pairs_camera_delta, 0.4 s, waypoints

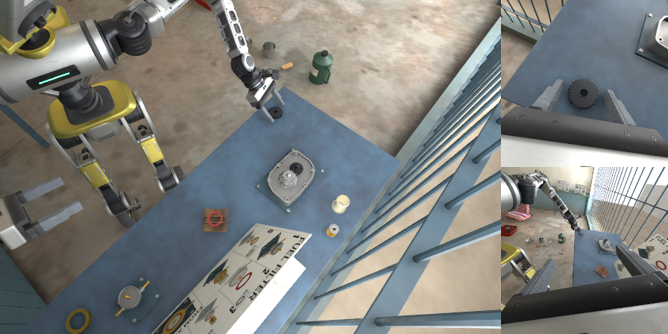R -384 57 632, 71 -47 52, 69 37 -62, 110. L 91 -203 1106, 56 62 54, -47 78 -41, 76. Base. Camera 905, 1 -46 -89

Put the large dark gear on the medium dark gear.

R: position x=+0 y=+0 z=+0 | L: position x=+0 y=+0 z=+0 rotation rx=-0.2 ry=+0.0 rz=-0.1 grip=-37 | base forward=+0 left=+0 turn_left=+0.0
